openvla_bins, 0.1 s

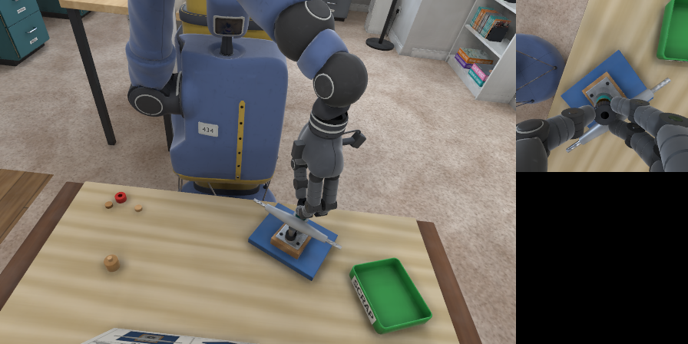R 95 55 649, -9 71 69, 26 69 -67, 17, tips 0 -20 176, 15 20 178, -15 20 177. Camera 625, 8 -72 -69

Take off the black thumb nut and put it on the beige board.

128 128 128 128 127 127 4 128 127 129 128 128 128 128 129 129
